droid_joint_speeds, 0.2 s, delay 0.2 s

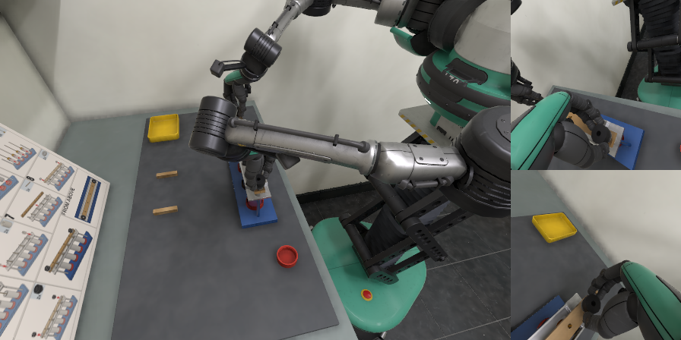R joints 100 39 -102 94 63 -103 122, 536 -228 163, 0 -1 -100, 35 -94 0, 26, tips 15 26 125, 24 67 125, 6 67 125, -10 40 66, -22 39 60. L joints 89 14 -84 45 120 -95 -98, 538 51 162, 1 -1 -100, 64 77 -1, 25, tips 15 -26 125, 24 -66 126, 6 -66 126, -10 -40 66, -22 -39 59. Torso joints 311. Base. Camera 619 401 551, -15 -69 -71, -98 21 0

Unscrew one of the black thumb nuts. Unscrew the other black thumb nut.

[0.07, 0.37, -0.05, 0.46, -0.29, 0.51, -0.77, 0.91, 0.003, 0.034, -0.007, -0.002, -0.019, -0.003, 0.000, -0.016, -0.003, 0.000, 0.000, -0.005, 0.000, 0.000, -0.005, -0.08, 0.54, 0.05, 0.86, -0.07, 0.77, 1.10, 0.92, 0.002, -0.026, -0.008, 0.000, 0.015, -0.005, 0.000, 0.016, -0.003, 0.000, 0.000, -0.008, 0.000, 0.000, -0.005, 0.001, 0.000, 0.000, 0.00]
